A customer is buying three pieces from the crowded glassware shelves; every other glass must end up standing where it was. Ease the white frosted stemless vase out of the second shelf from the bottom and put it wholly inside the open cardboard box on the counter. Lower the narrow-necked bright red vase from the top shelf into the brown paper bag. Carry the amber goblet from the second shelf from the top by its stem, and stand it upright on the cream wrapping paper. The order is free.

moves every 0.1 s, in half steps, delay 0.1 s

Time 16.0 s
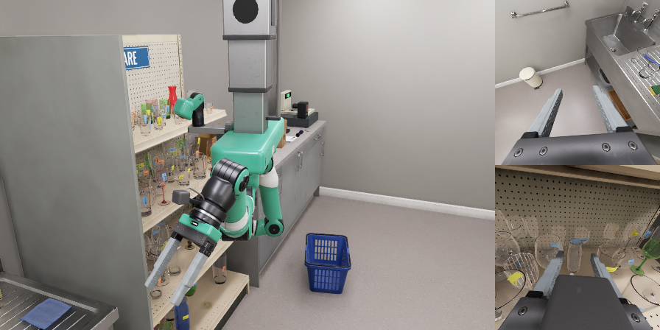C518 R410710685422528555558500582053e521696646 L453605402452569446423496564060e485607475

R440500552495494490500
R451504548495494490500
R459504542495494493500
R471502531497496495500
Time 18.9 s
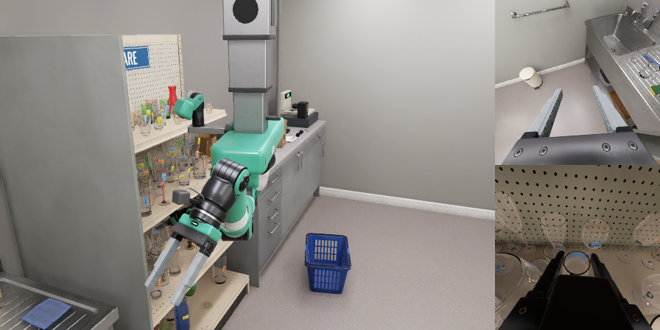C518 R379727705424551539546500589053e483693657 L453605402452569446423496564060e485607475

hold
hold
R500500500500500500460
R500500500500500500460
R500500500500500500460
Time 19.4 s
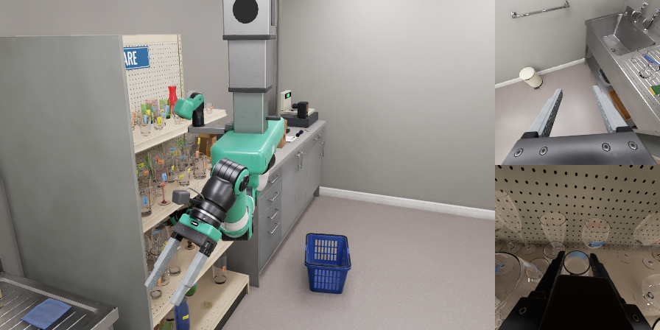C518 R379727705424551539546500589044e482693657 L453605402452569446423496564060e485607475

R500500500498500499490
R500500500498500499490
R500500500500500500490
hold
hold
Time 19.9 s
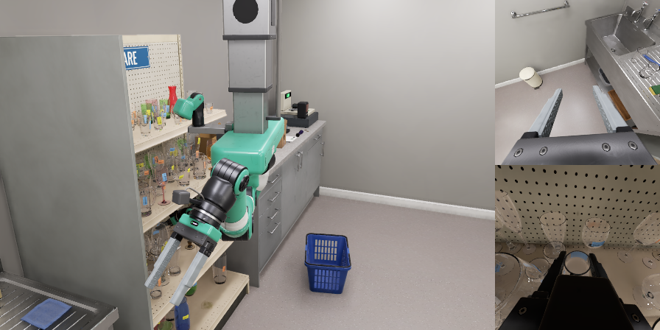C518 R379727705424552539546500589044e482693657 L453605402452569446423496564060e485607475

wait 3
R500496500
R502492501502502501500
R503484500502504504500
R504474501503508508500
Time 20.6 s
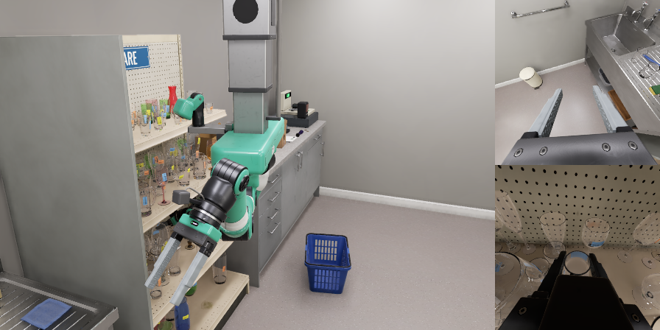C518 R379727705424551540546500589044e483693657 L453605402452569446423496564060e485607475

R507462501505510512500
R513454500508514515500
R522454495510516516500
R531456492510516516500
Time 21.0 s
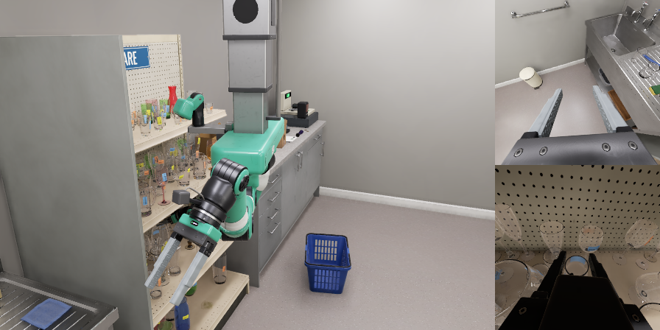C518 R381721705423545546551500586045e485694656 L453605402452569446423496564060e485607475

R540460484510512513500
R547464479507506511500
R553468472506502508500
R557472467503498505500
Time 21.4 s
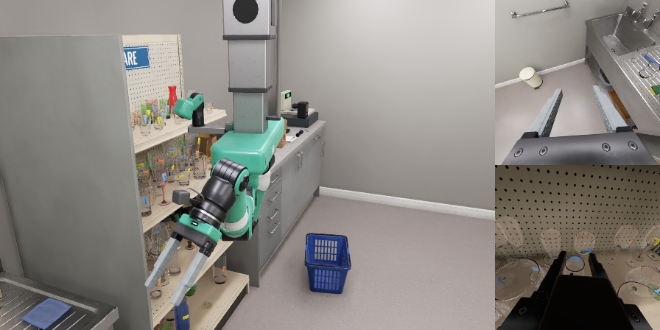C518 R387714703423537552556500583045e491696652 L453605402452569446423496564060e485607475

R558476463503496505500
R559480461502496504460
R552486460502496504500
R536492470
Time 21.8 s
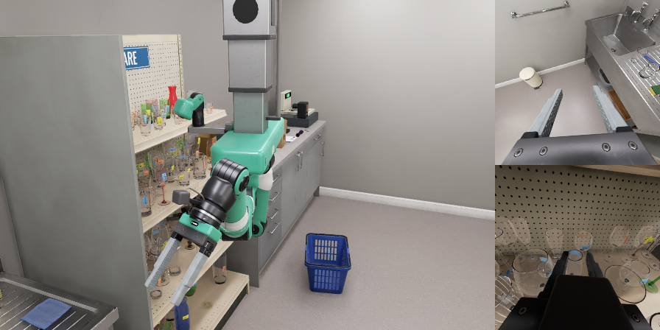C518 R396710697421534551555500584034e501697648 L453605402452569446423496564060e485607475

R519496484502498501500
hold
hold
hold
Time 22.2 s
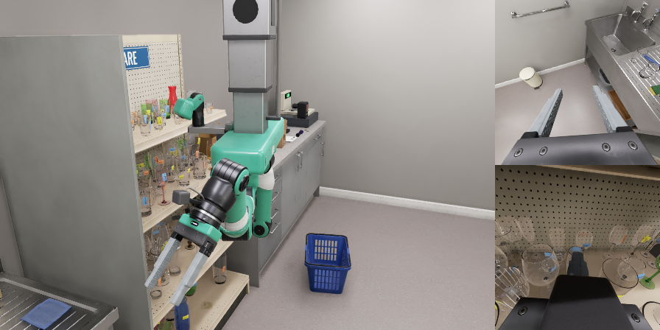C518 R400710694421533551554500584000e507698647 L453605402452569446423496564060e485607475

R496502502500500500540
R489502507500500500540
R480504512498498499540
R470508519498498499540
R460512526498496496533
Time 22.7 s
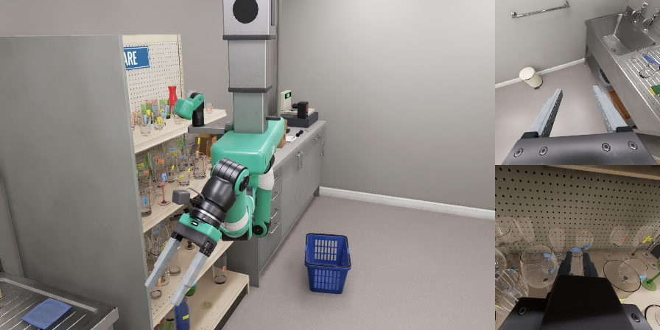C518 R398710695420534550554500584028e506698647 L453605402452569446423496564060e485607475

R450516531498496496500
R446520533497496495500
R447526534495496493500
R455528528497496492500
